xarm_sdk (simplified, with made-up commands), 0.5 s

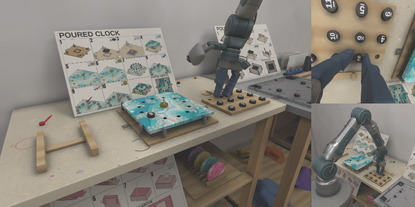R 501 -209 14, 11 16 -98, 56 81 20, 26. Base. Camera 253 497 280, 57 -72 -39, -79 -62 -2
arm.set_servo_cartesian([501.2, -209.1, 13.6, 168.5, 0.0, 145.4])
arm.set_gripper_position(250)
base.move(0.0, 0.0, 0.0)

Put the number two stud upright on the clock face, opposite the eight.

arm.set_servo_cartesian([501.4, -209.5, 12.8, 168.2, 0.0, 145.5])
arm.set_gripper_position(2)
base.move(-0.1, -0.2, 0.0)
